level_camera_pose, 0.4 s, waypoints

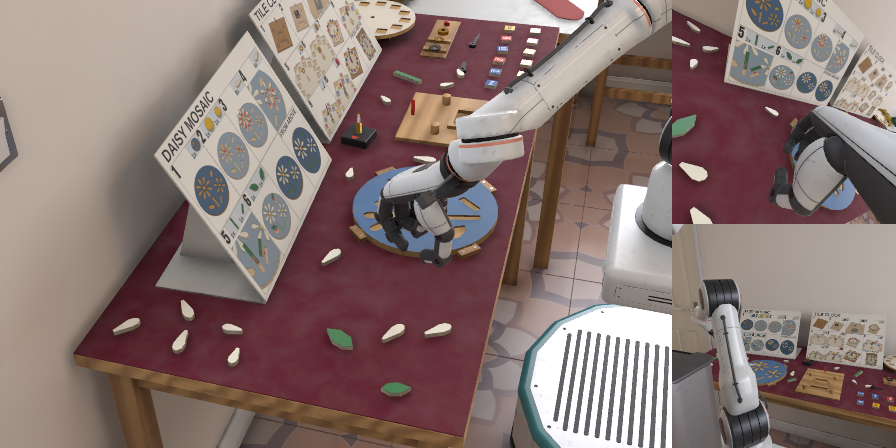R 102 920 1109, 6 100 -6, -66 8 75, 16, tips 24 40 154, 25 93 157, 9 62 105, -14 57 93, -30 55 84. Base. Camera 969, -2 61 79, 100 3 0
R525730527506600494434508575016t500500500i500500500m500500500r500500500l500500500 B500500500

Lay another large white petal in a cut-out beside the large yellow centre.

R533734499503599488473512596016l500500499
